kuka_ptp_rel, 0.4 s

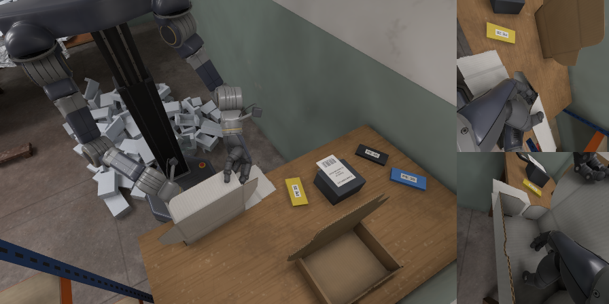R joints -4 30 -25 70 29 -64 -30, 536 32 857, 3 -1 -100, 58 81 1, 55, tips 14 15 123, 23 85 125, 6 85 125, -10 41 65, -21 39 59. L joints 33 32 -40 101 31 -78 126, 591 137 1060, 60 -76 -24, -30 -50 82, 25, tips 21 -28 124, 22 -67 124, 6 -69 125, -10 -42 59, -22 -41 53. Torso joints 652. Base. Camera 913 18 1643, -57 22 -79, 45 89 -8

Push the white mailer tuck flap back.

R: PTP_REL {A1 -0.02, A2 0.06, A3 0.01, A4 -0.12, A5 0.04, A6 0.03, A7 -0.02}
R: GRIP(63.6)
L: PTP_REL {A1 3.26, A2 -9.58, A3 -4.51, A4 3.59, A5 -11.52, A6 14.27, A7 -12.13}
L: GRIP(28.5)
L: SET_thumb({thumb_x 0.6, thumb_y 1.9, thumb_z 0.6})
L: SET_index({index_x 0.1, index_y -0.1, index_z 0.4})
L: SET_ring({ring_x 0.4, ring_y 1.6, ring_z 2.7})
L: SET_little({little_x 0.6, little_y 1.2, little_z 2.7})
